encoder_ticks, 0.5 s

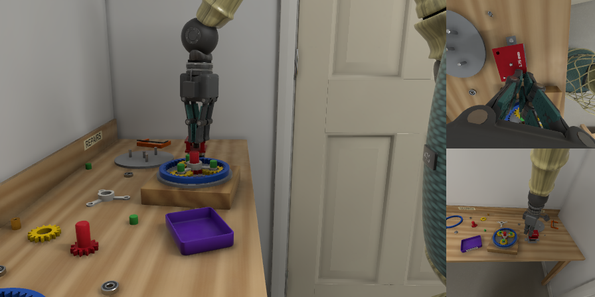R joints 153 1 -2 117 5 -35 99, 651 -236 93, 1 5 -100, -96 26 0, 6. Torso joints 496. Camera 392 642 295, 21 -94 -25, -98 -22 0
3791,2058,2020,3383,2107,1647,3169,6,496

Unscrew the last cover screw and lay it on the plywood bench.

3793,2102,2052,3386,2014,1642,3048,0,496
